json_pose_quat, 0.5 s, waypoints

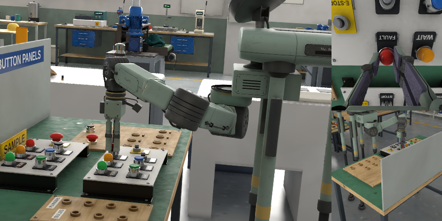R 586 71 81, 0 0 -100, 0 100 0, 26. Base. Camera 253 1642 532, 11 -97 -20, -99 -12 6
{"arm": {"position": [0.586, 0.071, 0.081], "rotation": [0.001, 0.000, -1.000, 0.000], "gripper": 0.026}, "base": [0.000, 0.000, 0.000]}

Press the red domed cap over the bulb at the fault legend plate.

{"arm": {"position": [0.587, 0.071, 0.074], "gripper": 0.000}}
